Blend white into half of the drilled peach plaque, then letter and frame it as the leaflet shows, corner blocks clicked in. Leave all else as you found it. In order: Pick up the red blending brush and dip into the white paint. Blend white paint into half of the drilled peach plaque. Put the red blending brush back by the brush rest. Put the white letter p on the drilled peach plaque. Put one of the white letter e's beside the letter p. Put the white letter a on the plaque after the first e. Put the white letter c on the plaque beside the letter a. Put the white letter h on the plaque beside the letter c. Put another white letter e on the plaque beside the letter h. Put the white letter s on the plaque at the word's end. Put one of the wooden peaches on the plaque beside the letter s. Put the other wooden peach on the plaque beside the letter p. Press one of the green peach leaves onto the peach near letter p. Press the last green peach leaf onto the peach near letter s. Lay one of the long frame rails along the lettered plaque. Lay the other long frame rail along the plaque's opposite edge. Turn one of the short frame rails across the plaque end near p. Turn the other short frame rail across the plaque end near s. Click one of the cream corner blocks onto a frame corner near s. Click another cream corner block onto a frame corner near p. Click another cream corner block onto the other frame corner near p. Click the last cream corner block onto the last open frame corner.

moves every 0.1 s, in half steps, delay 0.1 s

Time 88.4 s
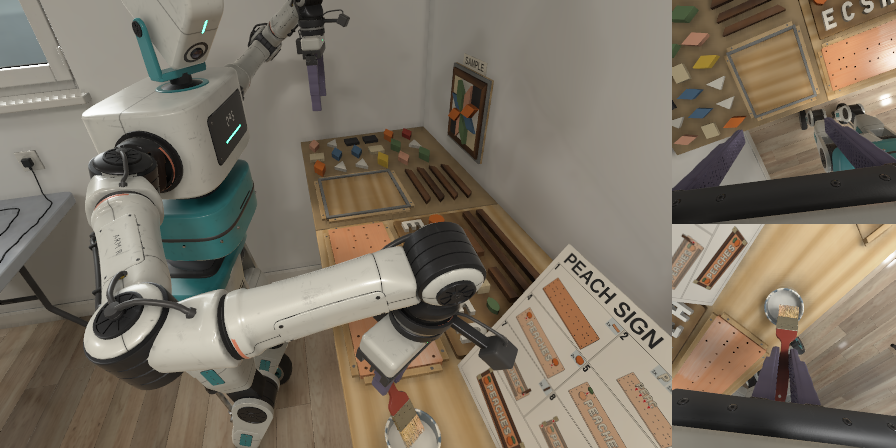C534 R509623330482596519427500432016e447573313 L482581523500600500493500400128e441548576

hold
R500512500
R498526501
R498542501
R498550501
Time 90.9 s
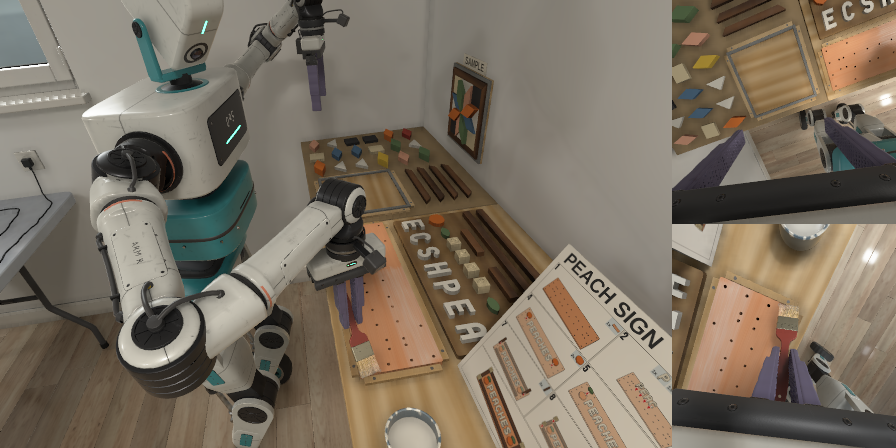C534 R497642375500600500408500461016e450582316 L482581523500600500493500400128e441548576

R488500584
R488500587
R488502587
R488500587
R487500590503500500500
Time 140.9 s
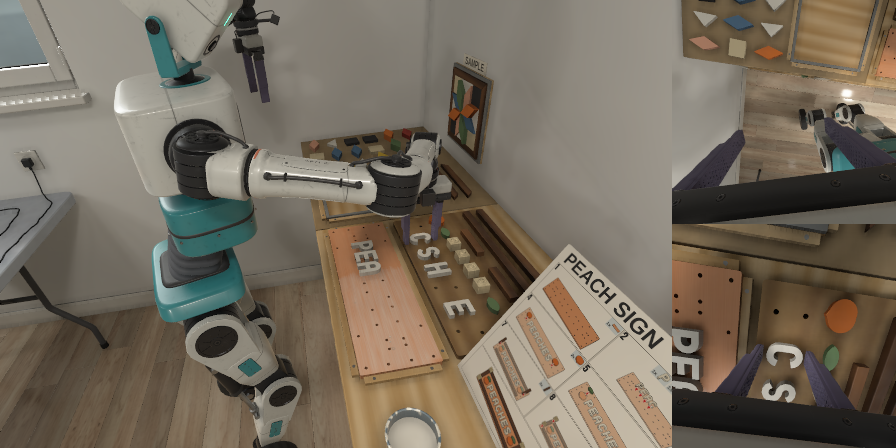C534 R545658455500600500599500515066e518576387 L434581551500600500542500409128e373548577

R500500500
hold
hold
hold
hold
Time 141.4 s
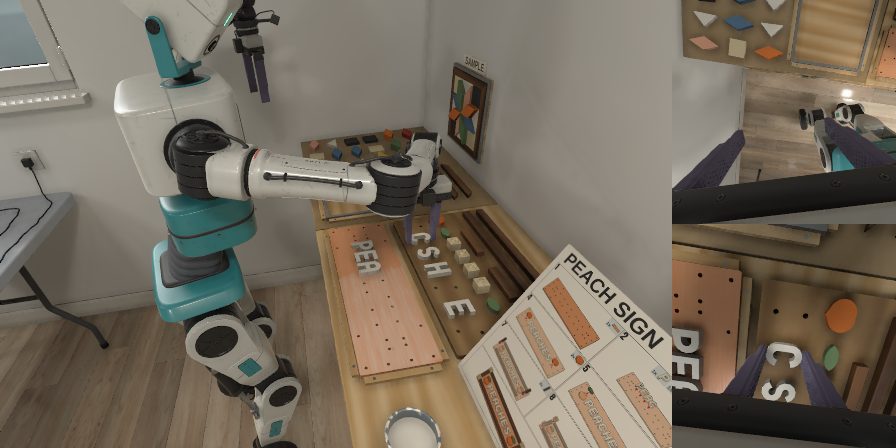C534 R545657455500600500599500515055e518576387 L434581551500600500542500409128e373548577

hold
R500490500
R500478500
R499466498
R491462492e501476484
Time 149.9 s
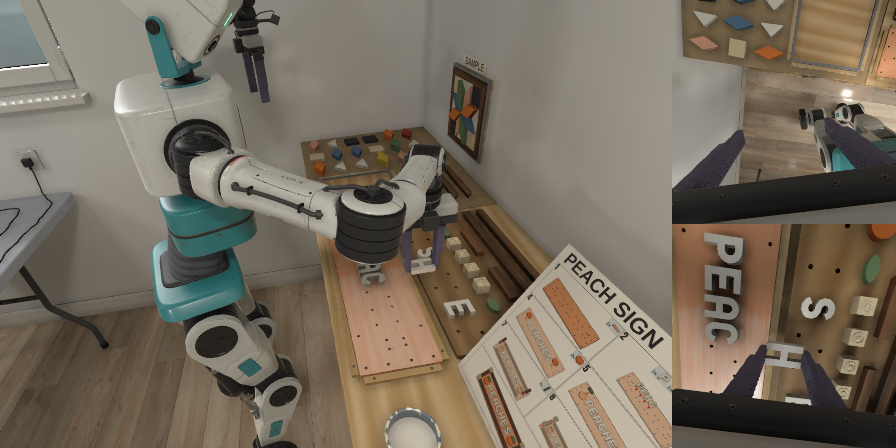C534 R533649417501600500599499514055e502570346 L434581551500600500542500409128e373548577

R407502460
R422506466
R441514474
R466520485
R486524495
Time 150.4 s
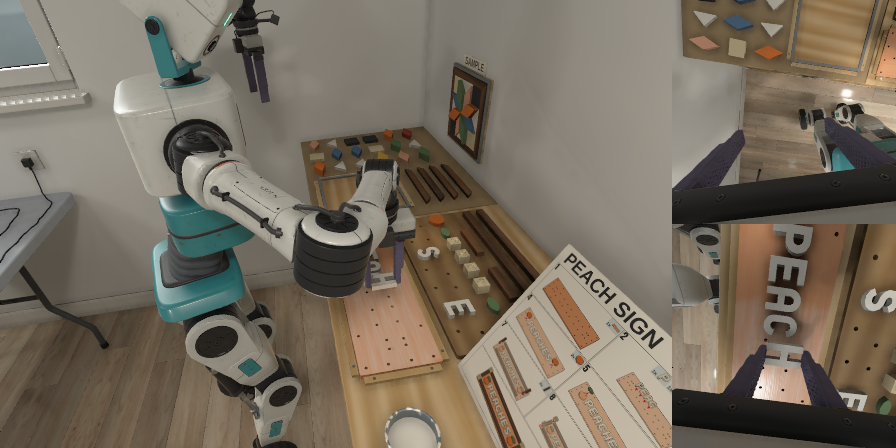C534 R514650408500600500599500514055e494570337 L434581551500600500542500409128e373548577

R497516500
hold
hold
hold
R500504500500498500500
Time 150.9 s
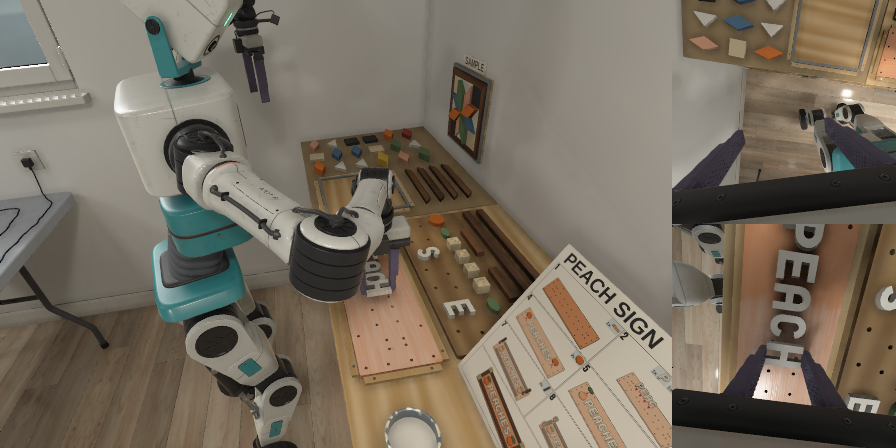C534 R512654407500600500599500514055e493570336 L434581551500600500542500409128e373548577

R500508500
R500510500
R500508500
R500508500e503492500
R500510500e502494499
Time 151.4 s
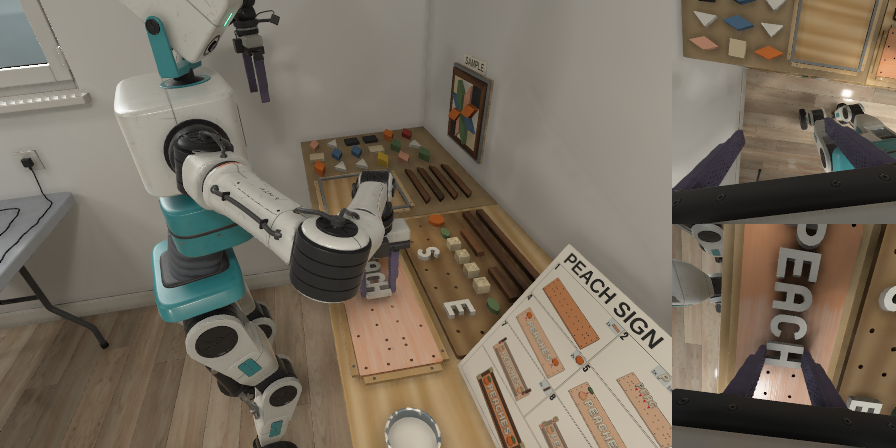C534 R512655407500600500599500515055e493571337 L434581551500600500542500409128e373548577

R500510500
R500508500
R500504500
hold
hold
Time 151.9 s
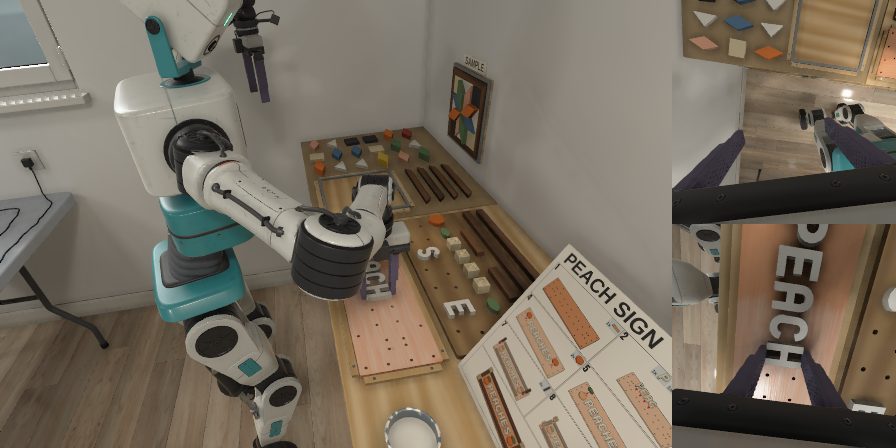C534 R512657407500600500599500515055e494570337 L434581551500600500542500409128e373548577

R500502500500500500511
hold
hold
hold
hold
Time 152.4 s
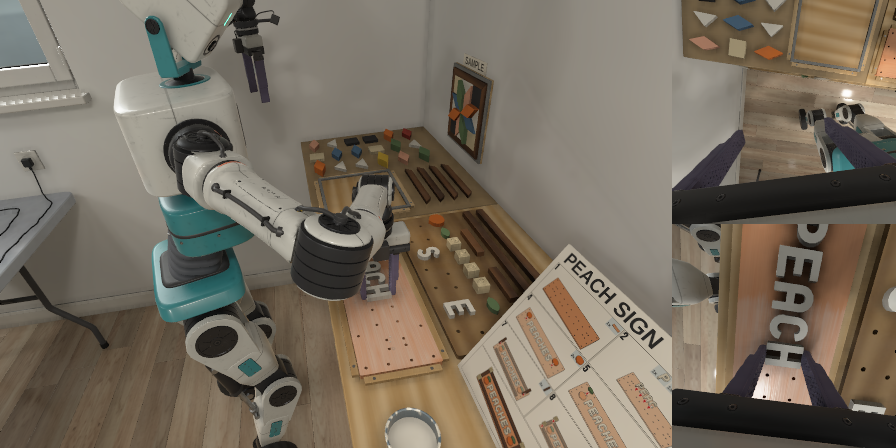C534 R512658407500600500599500515066e494570337 L434581551500600500542500409128e373548577

hold
hold
hold
R500486500
R502470499
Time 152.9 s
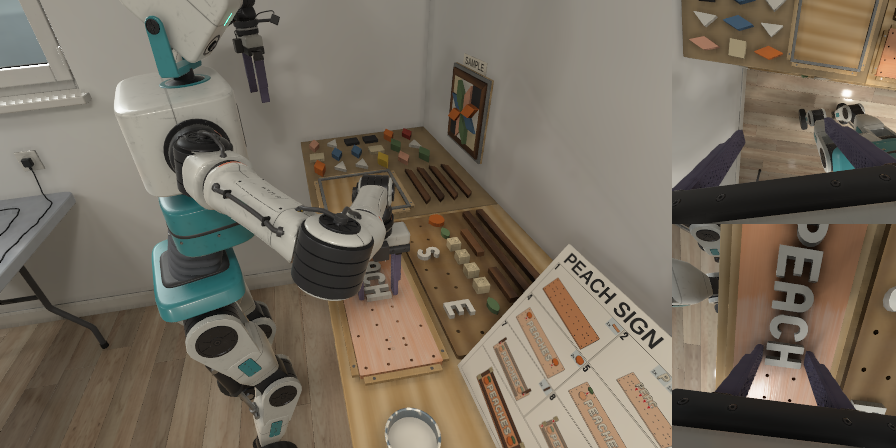C534 R512657407500600500599500515066e494570337 L434581551500600500542500409128e373548577

R508452497
R518444494
R547460482500500500500
R576484471
R592496466
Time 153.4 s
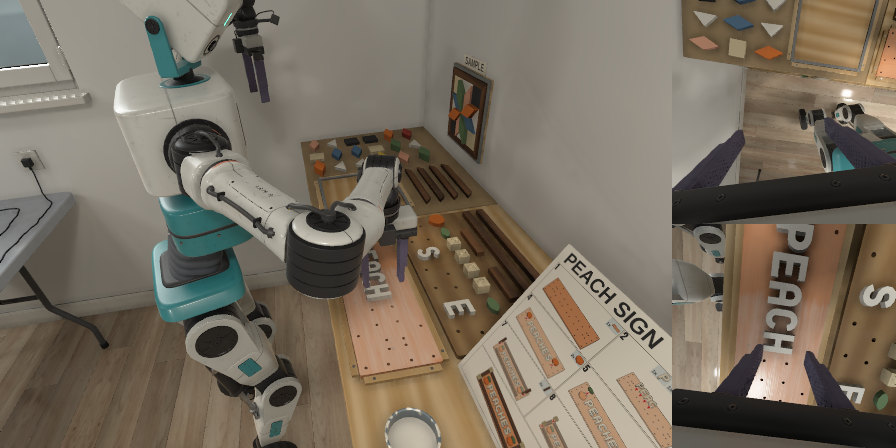C534 R517646405500600500599500515066e492568335 L434581551500600500542500409128e373548577

R595498466
R595498466
R592500466
R586506468
R576512471
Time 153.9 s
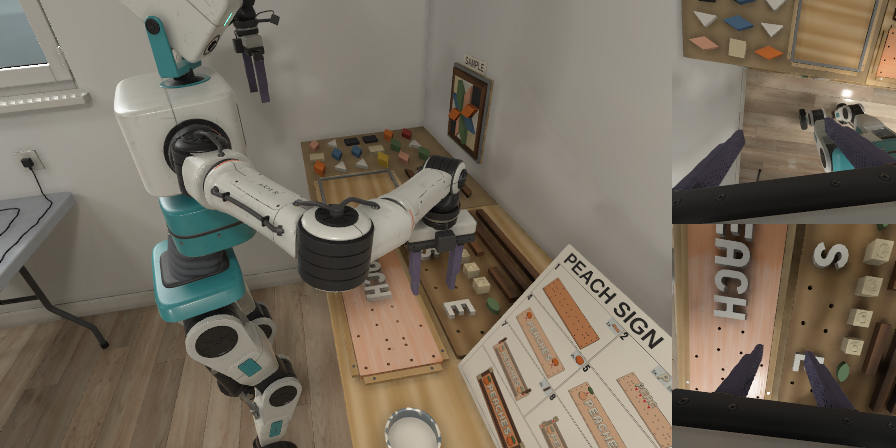C534 R545646395499600500599501515066e497568340 L434581551500600500542500409128e373548577

R550520480
R521524492
R506516498e501498502
Re499494498
hold
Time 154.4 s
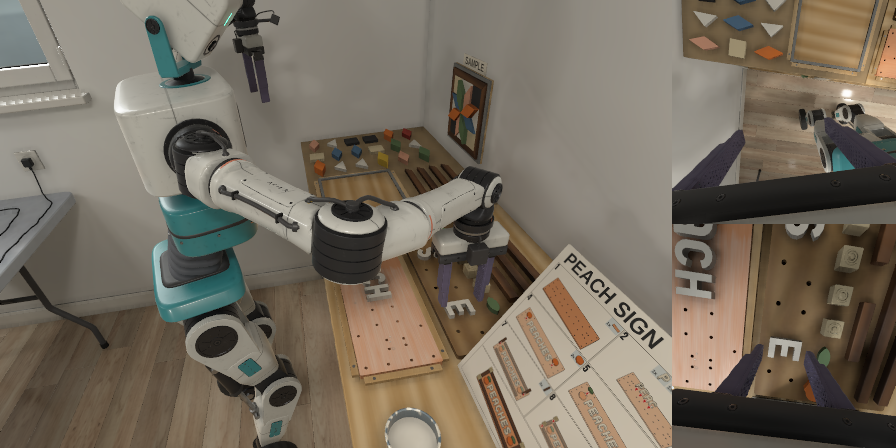C534 R554650392500600500599500515066e499569342 L434581551500600500542500409128e373548577

hold
R500508500
R500516500
R500524500
R500530500
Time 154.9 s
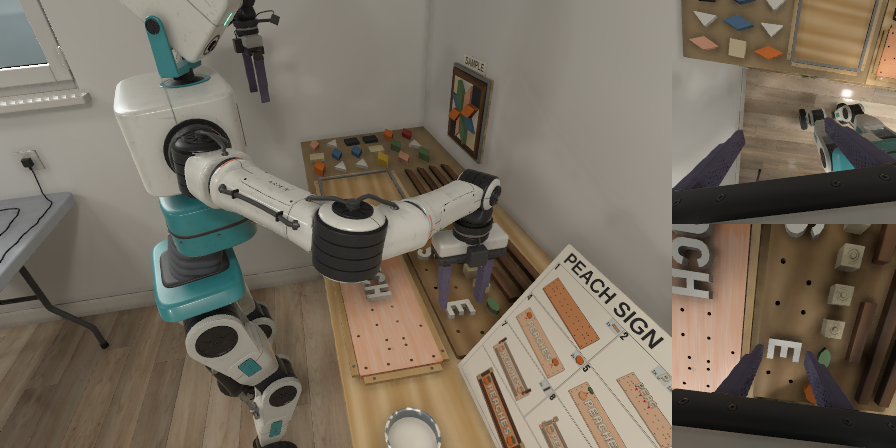C534 R554652392500600500599500515066e500570343 L434581551500600500542500409128e373548577

R501526502
R500518500500502500500
R500510500
hold
hold
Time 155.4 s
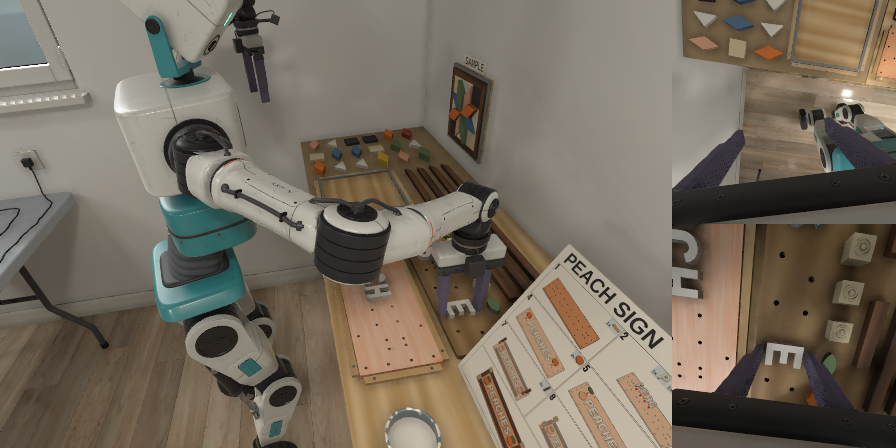C534 R554658392500600500599500514066e500571344 L434581551500600500542500409128e373548577

R500500500500500500477
hold
hold
hold
hold
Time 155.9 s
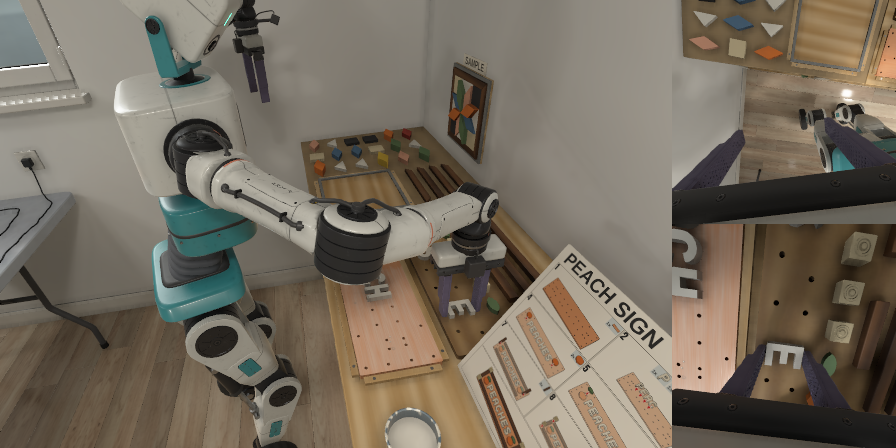C534 R554658392500600500599500514055e500571344 L434581551500600500542500409128e373548577

hold
hold
hold
R500490500
R498478501
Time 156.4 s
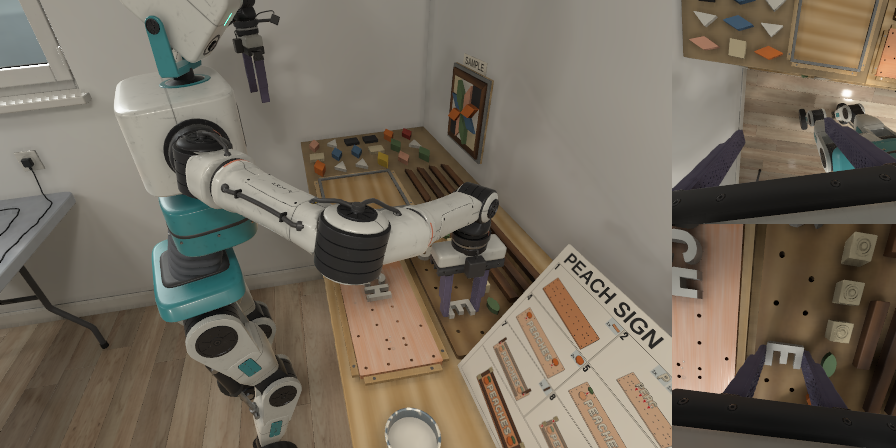C534 R554657392500600500599500514055e500571343 L434581551500600500542500409128e373548577

R496466501
R488460501
R456472505
R423488510
R403498510
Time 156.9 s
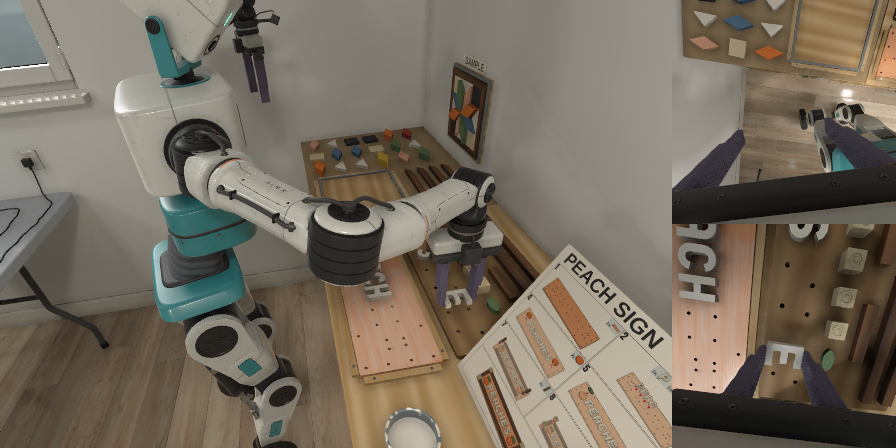C534 R550650393500600500599500514055e497569340 L434581551500600500542500409128e373548577

R398500511
R397502512
R401502512
R417508510
R438514507
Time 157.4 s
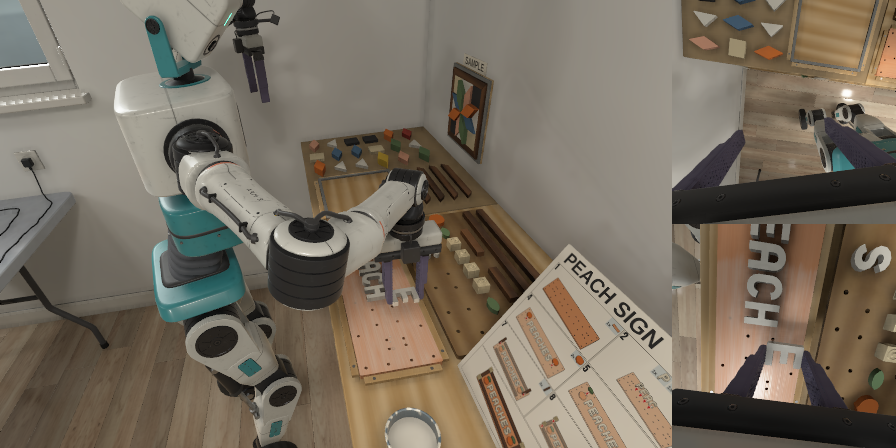C534 R520650396501600500599499514055e486568330 L434581551500600500542500409128e373548577

R464520505
R484522502
R496516501
hold
hold
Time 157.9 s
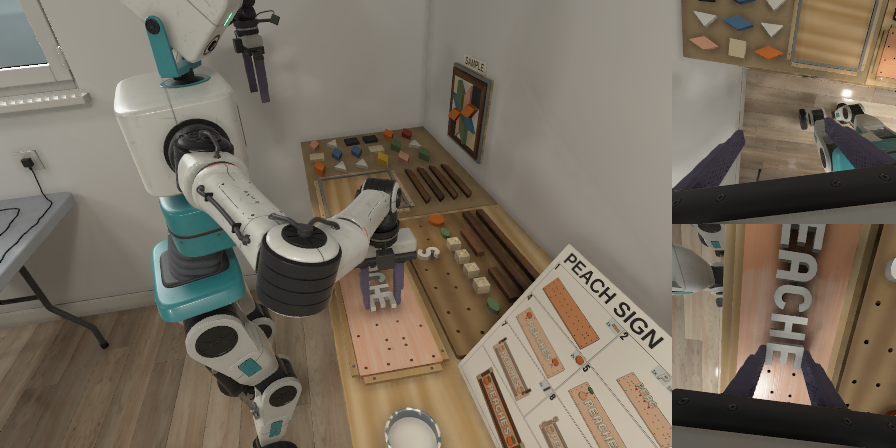C534 R514654397500600500599500514055e485568330 L434581551500600500542500409128e373548577

hold
R500502500
R500506500500498500500
R500508500
R500508500
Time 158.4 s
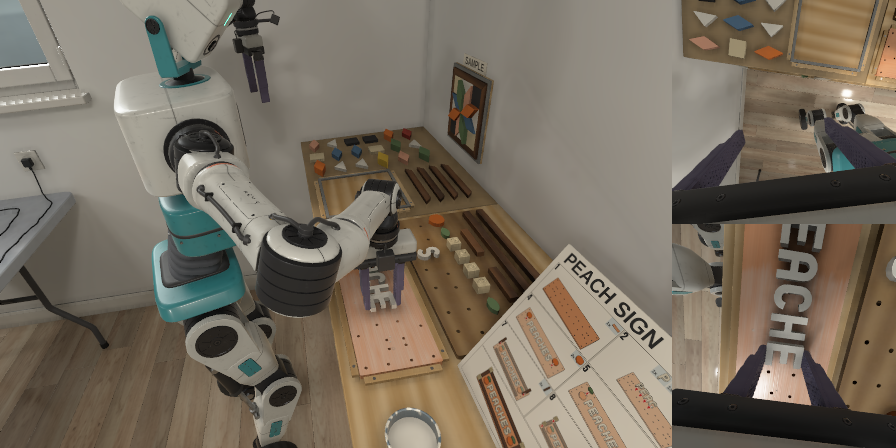C534 R514655397500600500599500515055e485568330 L434581551500600500542500409128e373548577

R500508500
R500510500
R500510500
R500508500
R500506500
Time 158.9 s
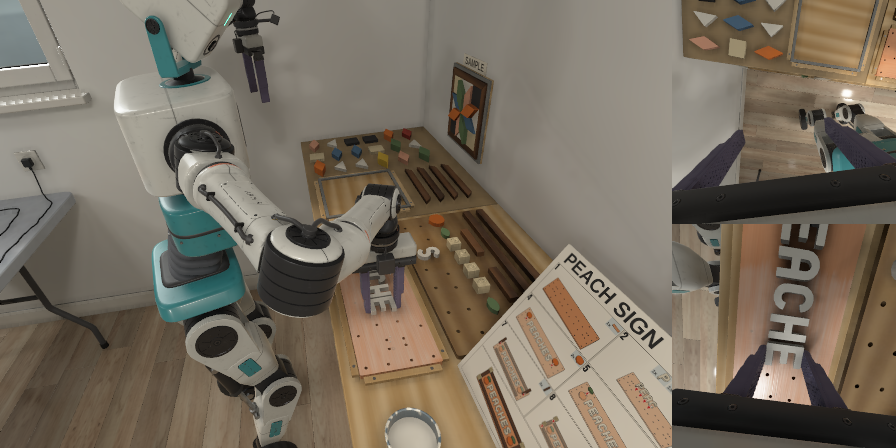C534 R514657397500600500599500515055e486569330 L434581551500600500542500409128e373548577

hold
hold
R500502500500500500511
hold
hold
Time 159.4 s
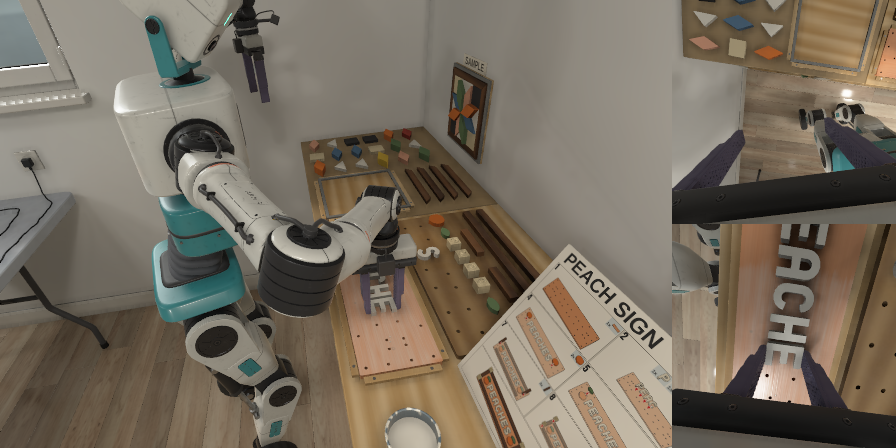C534 R514658397500600500599500515055e486569330 L434581551500600500542500409128e373548577

hold
hold
hold
R500488500
R501472502
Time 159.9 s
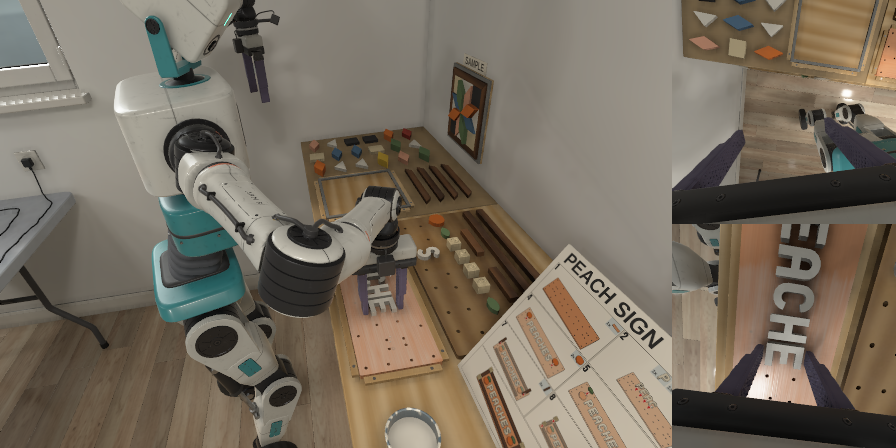C534 R514658397500600500599500515066e485569330 L434581551500600500542500409128e373548577

R504452505
R510442513
R529458536e538494527
R548482561e566500551
R559494576e575506566
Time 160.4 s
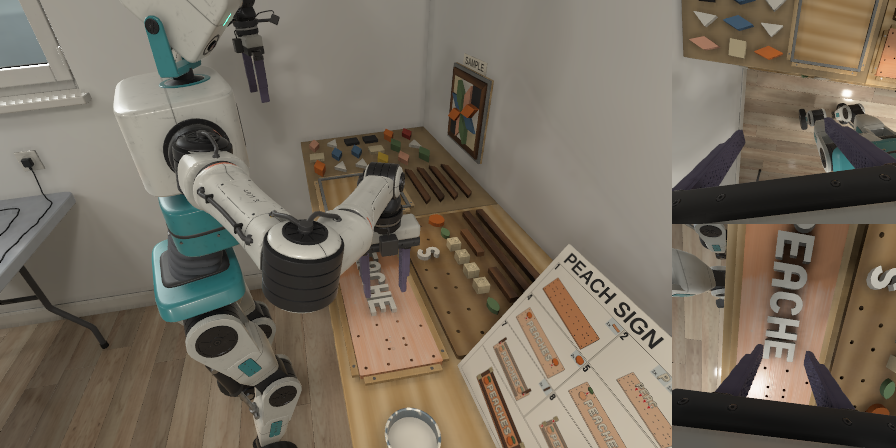C534 R518646402500600500599500515066e492567335 L434581551500600500542500409128e373548577

R562498579e570506570
R562498579
R560498577
R562498579
R562502576
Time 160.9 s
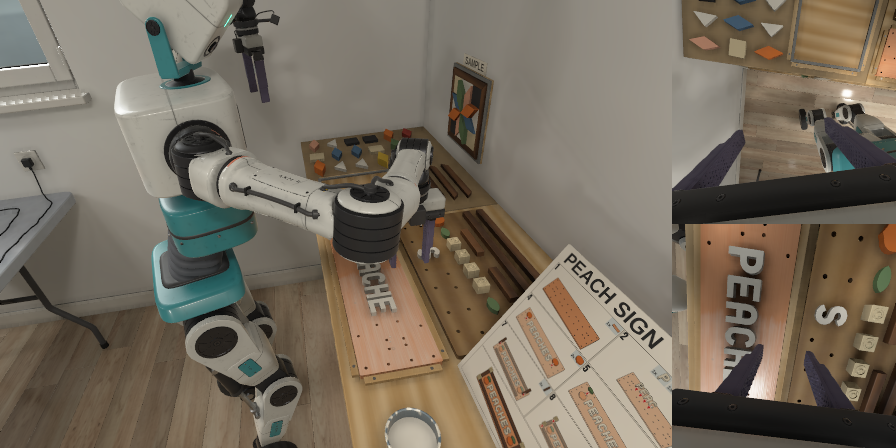C534 R533646422499600500599501515066e507569352 L434581551500600500542500409128e373548577

R556506571
R550512563
R533520540
R515524516
R504516502
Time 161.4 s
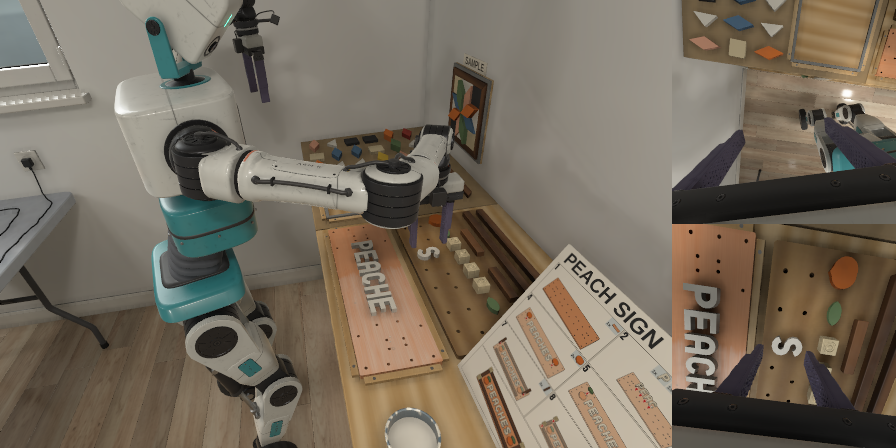C534 R546648439499600500599501515066e515571372 L434581551500600500542500409128e373548577

hold
hold
hold
R500516500
R500530500
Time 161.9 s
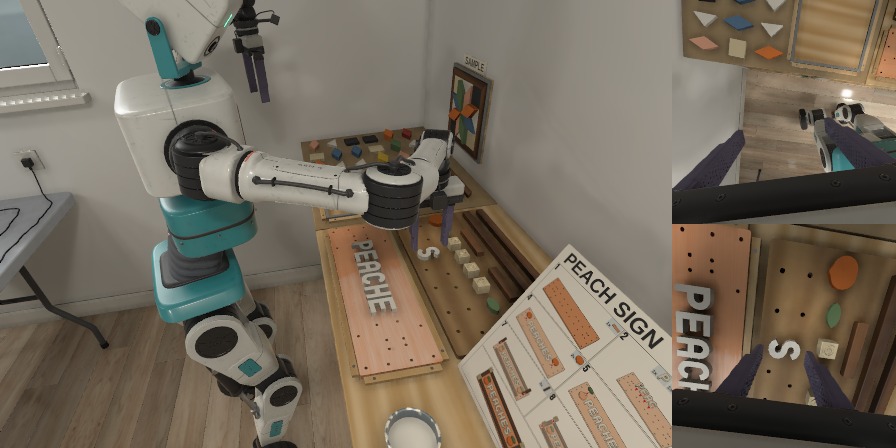C534 R547650440500600500599500515066e515573372 L434581551500600500542500409128e373548577

R500534500
R500530500
R500518500
hold
R500500500
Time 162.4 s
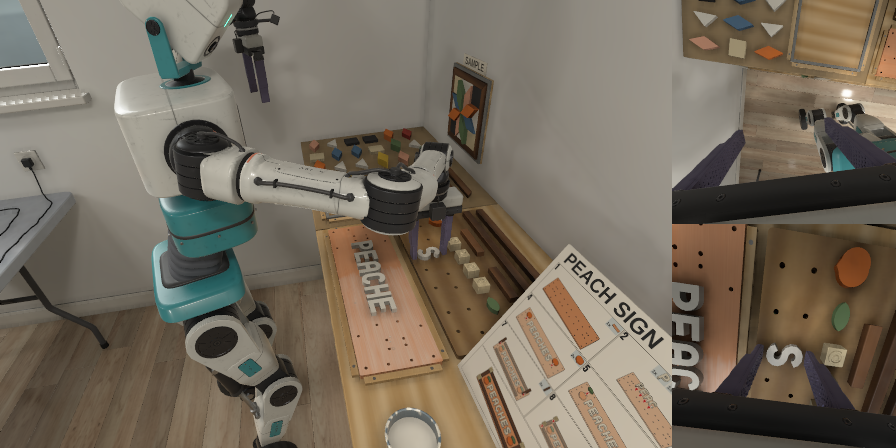C534 R547657440500600500599500515066e515575373 L434581551500600500542500409128e373548577

R500500500500502500477
hold
hold
hold
hold
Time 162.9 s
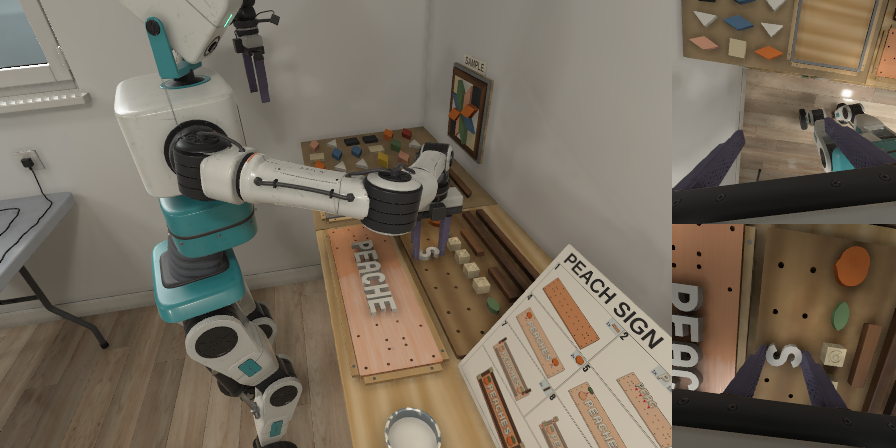C534 R547658440500600500599500514054e515575373 L434581551500600500542500409128e373548577

hold
hold
hold
R500490500
R499480498
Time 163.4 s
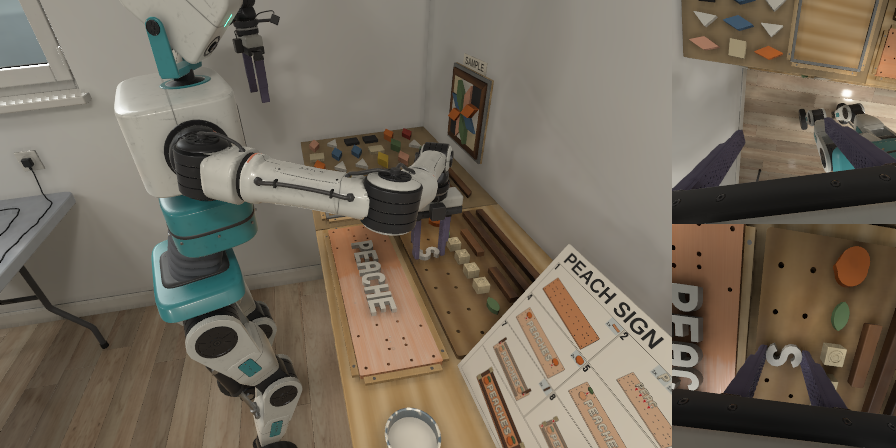C534 R547658440500600500599500514054e515575373 L434581551500600500542500409128e373548577

R498468497
R494462489
R480472463500500500500e486480455
R460486437e474482429
R450496420
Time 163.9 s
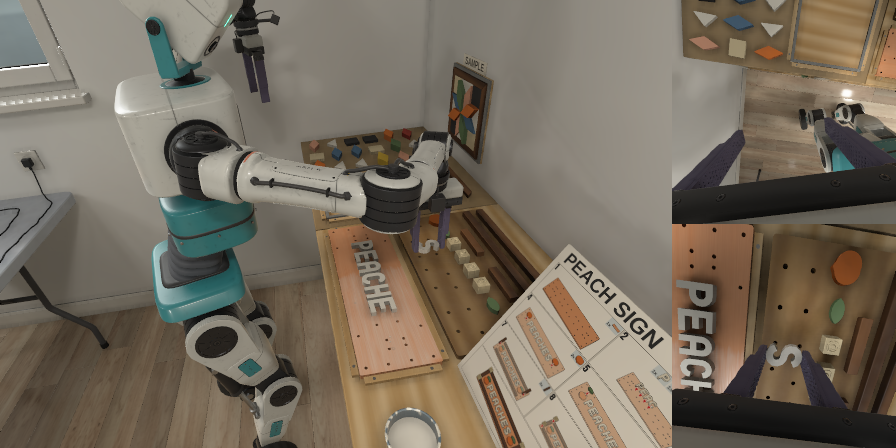C534 R544650434501600500599499514054e512571363 L434581551500600500542500409128e373548577

R448500414
R447502412
R446502411
R446500411
R446500411
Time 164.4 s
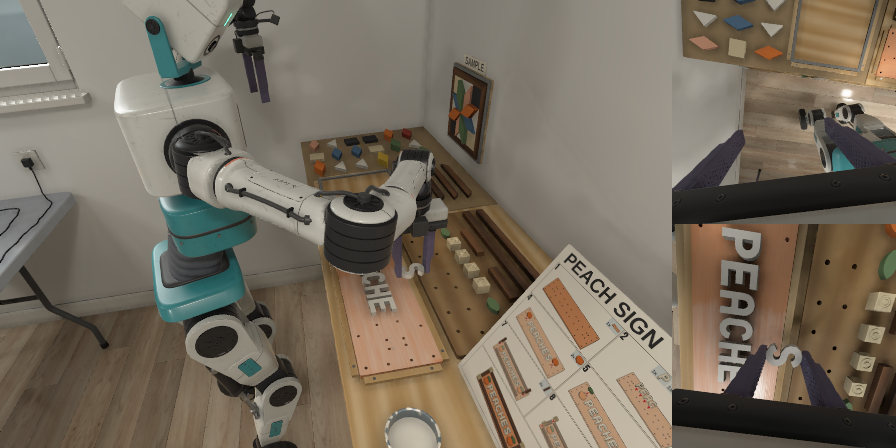C534 R530650410501600501599499514054e497569340 L434581551500600500542500409128e373548577

R448500411
R450502417
R458508431
R469514448
R483520470
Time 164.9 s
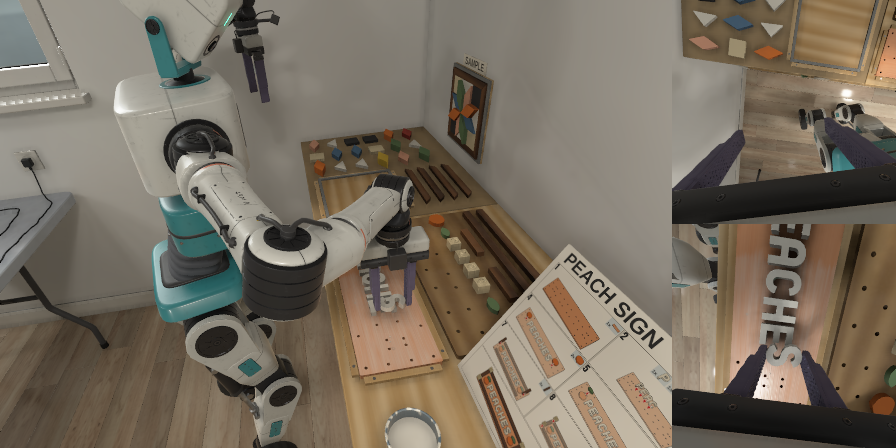C534 R517651389501600501599499514054e478566325 L434581551500600500542500409128e373548577

R493522488
R499514496
hold
hold
R498500501
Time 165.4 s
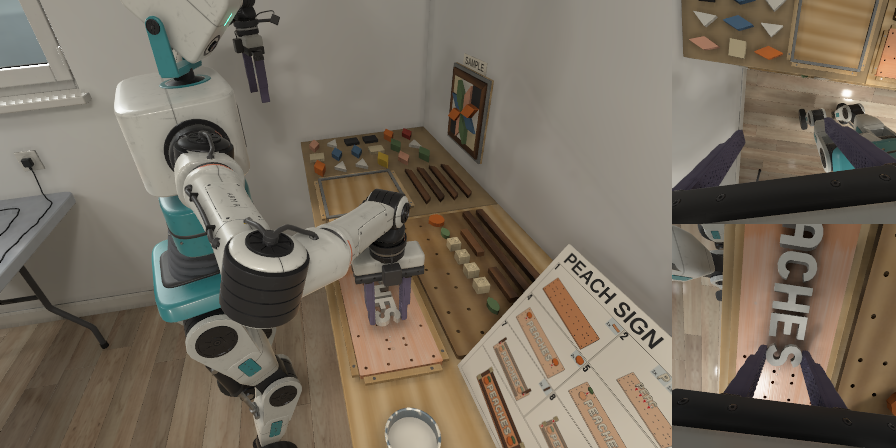C534 R515654386500600500599500514054e477566325 L434581551500600500542500409128e373548577

R498504501
R500508500
R503508500
R501508502
R500508500
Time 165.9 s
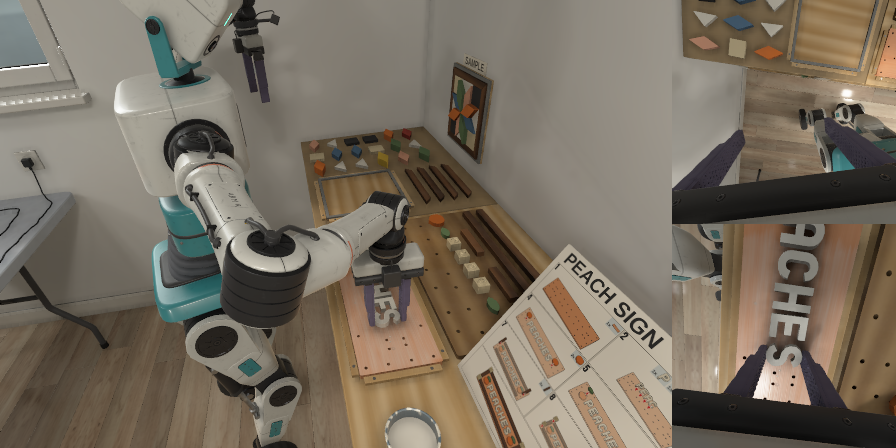C534 R515655386500600500599500514054e477566325 L434581551500600500542500409128e373548577

R500510500
R500510500
R500508500
hold
hold
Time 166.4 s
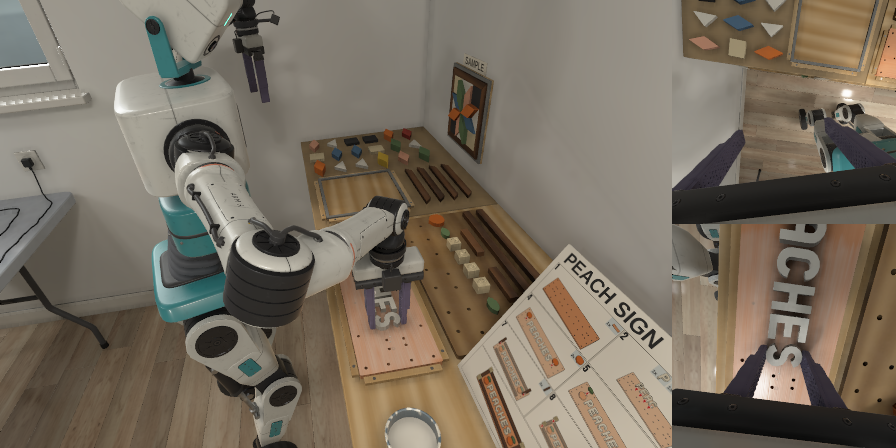C534 R515658386500600500599500514054e478567325 L434581551500600500542500409128e373548577

R500502500500500500512
hold
hold
hold
hold
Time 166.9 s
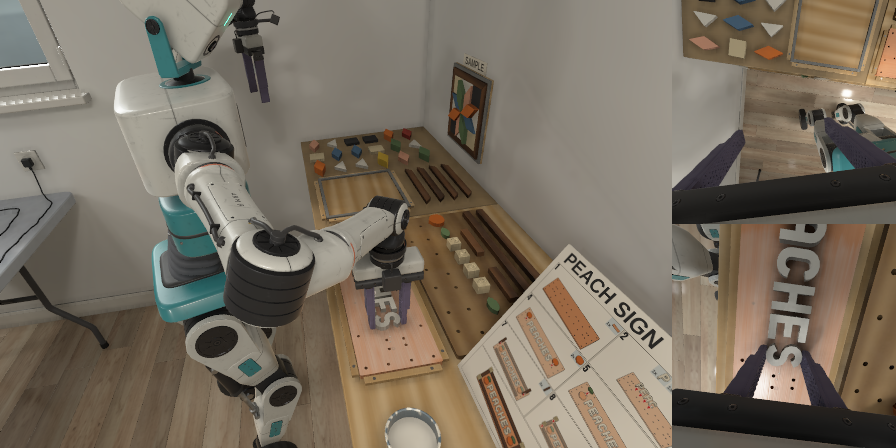C534 R515658386500600500599500514058e478567325 L434581551500600500542500409128e373548577

hold
hold
hold
R500486500
R500470500
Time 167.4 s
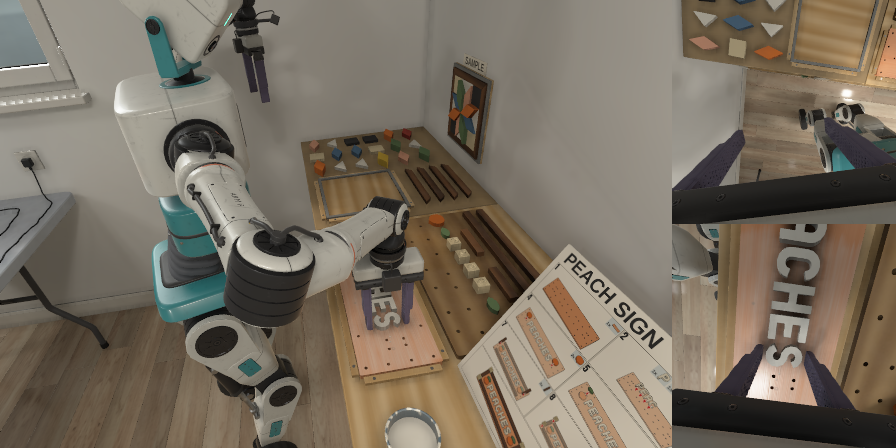C534 R515658386500600500599500514066e477566325 L434581551500600500542500409128e373548577

R507452500
R522442496499500498497
R554458492494500499500
R585484486492500499500
R601498484492500499500
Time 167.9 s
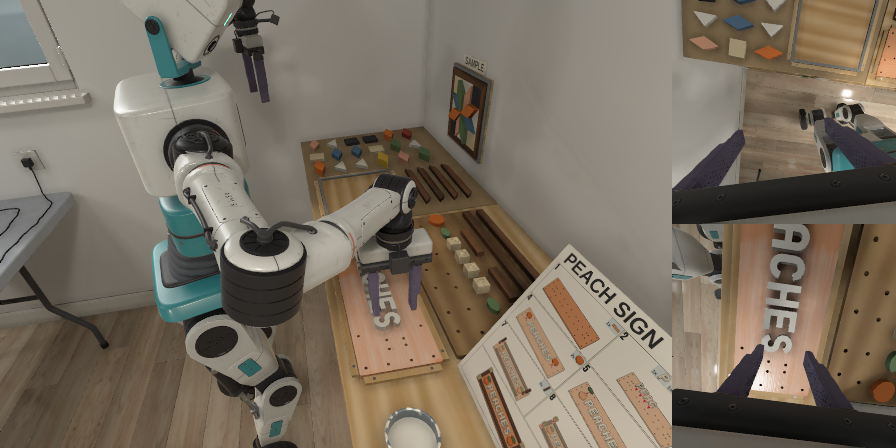C534 R523646385501600498599500514063e481566327 L434581551500600500542500409128e373548577

R604500482492500499497e559504538
R604498482490498497500e561500544
R605498484489498496500
R604500482490500497500
R602500483490500497496
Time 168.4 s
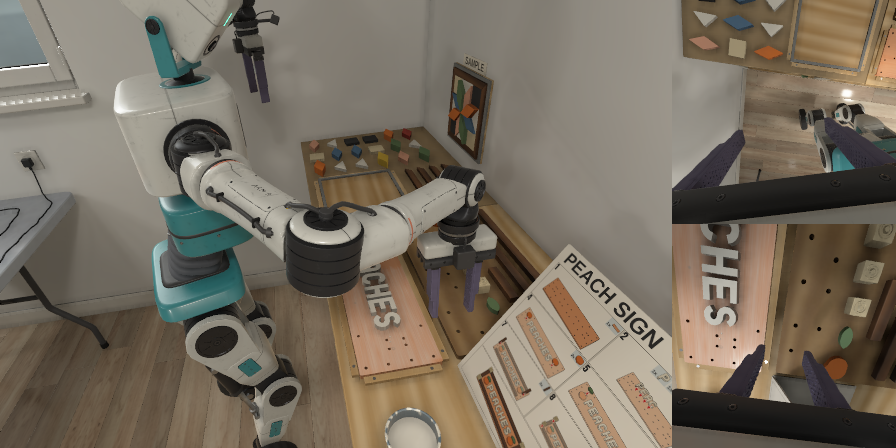C534 R552646381501599490599500515060e497567340 L434581551500600500542500409128e373548577

R598502484489500496500
R589506486489500496500
R562514489
R532520493
R512516496
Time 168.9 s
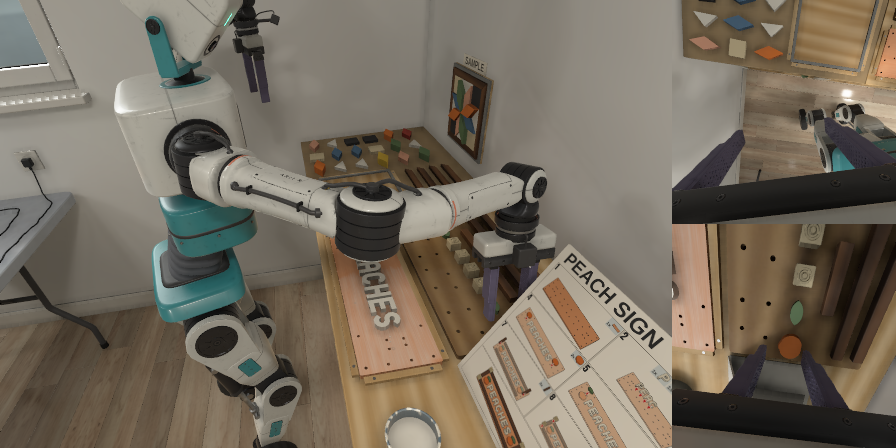C534 R572647378502599484599501514056e506569352 L434581551500600500542500409128e373548577

R503506498
hold
hold
R500508500
R500518500
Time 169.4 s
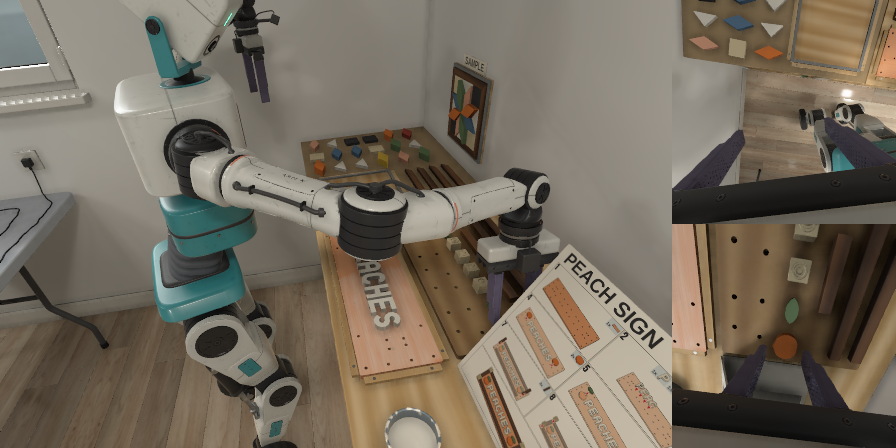C534 R574649377503599483599500515056e507570353 L434581551500600500542500409128e373548577

R500528500
R502532499
R500528500
R500520500
R500510500
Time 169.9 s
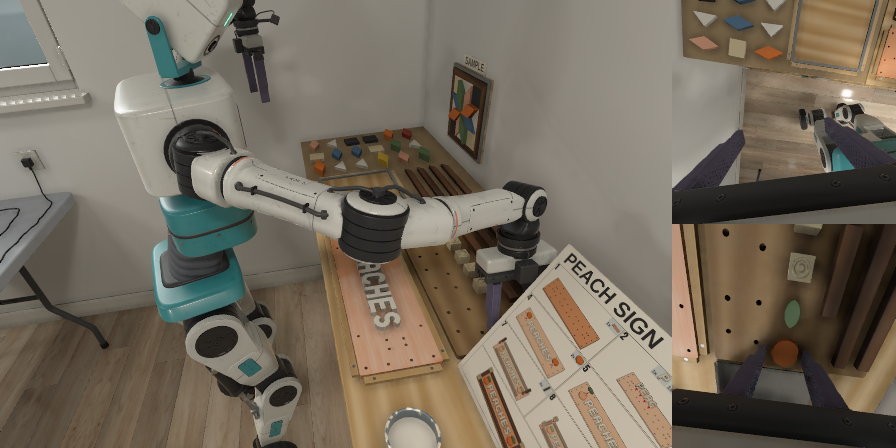C534 R574656377503598483599500515056e507573354 L434581551500600500542500409128e373548577

hold
R500500500
R500500500500500500474
hold
hold
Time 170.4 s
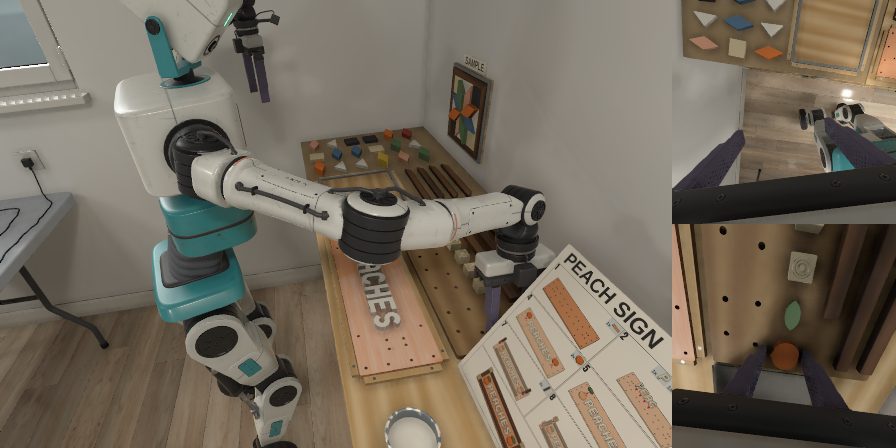C534 R574657377503598483599500515056e507573354 L434581551500600500542500409128e373548577

hold
hold
hold
hold
hold
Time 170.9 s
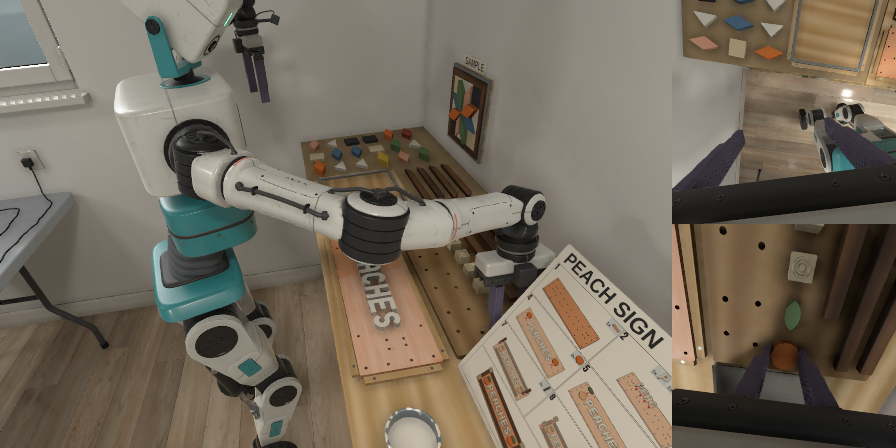C534 R574657377503598483599500515042e507573354 L434581551500600500542500409128e373548577

R500490500
R500480500
R497468500
R489462498
R460472497
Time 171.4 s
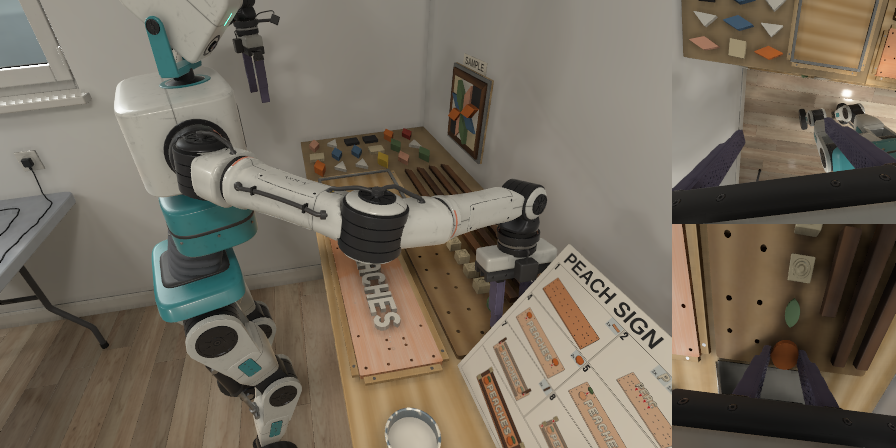C534 R573652377503598483599499515042e506571352 L434581551500600500542500409128e373548577

R429486496
R407496492
R400500493
R398502494
R398502494
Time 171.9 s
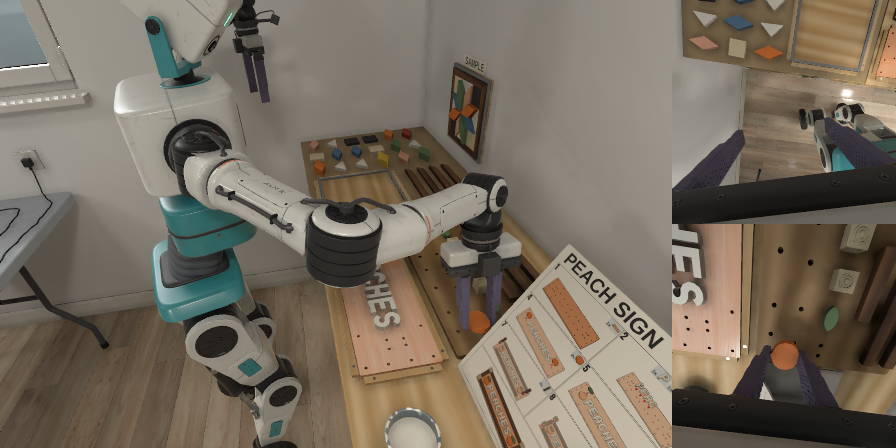C534 R555649375504598483599498515042e496569339 L434581551500600500542500409128e373548577

R397500492
R397500492
R400502493
R402502493
R419508496
